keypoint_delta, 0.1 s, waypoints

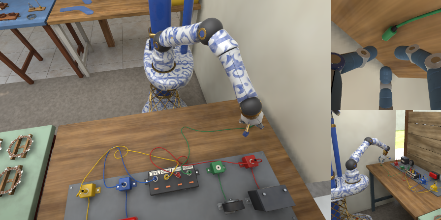R 436 695 354, 49 85 18, -51 11 86, 28, tips 0 -22 147, 19 11 147, -19 11 147. Base. Camera 764, -2 85 52, 100 2 0

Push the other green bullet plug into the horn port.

R510529500503499497498500505t500500501i500500500m500501500 B500499500
